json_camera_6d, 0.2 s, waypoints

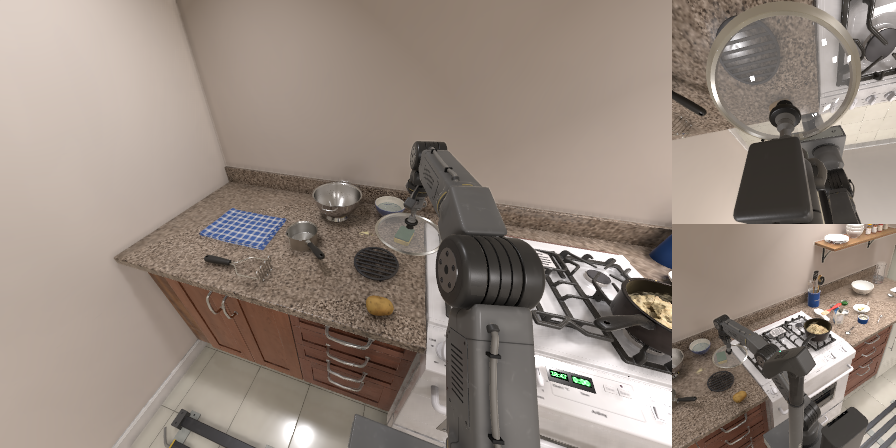R 230 -12 682, 0 80 60, 95 18 -24, 0. Base. Camera 650, 0 -80 -60
{"arm": {"position": [0.230, -0.012, 0.682], "rotation": [0.299, -0.571, 0.765, 0.954, 0.179, -0.239], "gripper": 0.000}, "base": [0.000, 0.000, 0.000]}

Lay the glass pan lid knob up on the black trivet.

{"arm": {"position": [0.232, -0.012, 0.679], "rotation": [0.299, -0.572, 0.764, 0.954, 0.180, -0.238], "gripper": 0.000}, "base": [0.000, 0.015, 0.000]}
